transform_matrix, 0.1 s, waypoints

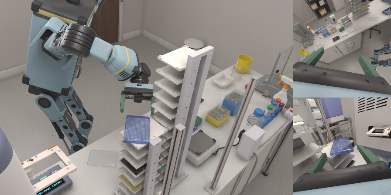R 416 -578 372, 1 -99 -14, -100 -1 1, 100. L 320 327 502, 47 -61 -63, -87 -22 -44, 110. Camera 415 -1356 1022, 3 80 -60, 100 3 8
right matrix: 0.011 -1.000 0.011 0.416 -0.139 -0.012 -0.990 -0.578 0.990 0.010 -0.139 0.372; gripper: 0.100
left matrix: -0.128 -0.872 0.473 0.320 -0.759 -0.221 -0.612 0.327 0.638 -0.437 -0.634 0.502; gripper: 0.110

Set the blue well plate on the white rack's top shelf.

right matrix: 0.009 -1.000 0.015 0.418 -0.139 -0.016 -0.990 -0.578 0.990 0.007 -0.139 0.372
left matrix: -0.129 -0.871 0.473 0.319 -0.759 -0.220 -0.612 0.327 0.638 -0.438 -0.633 0.502
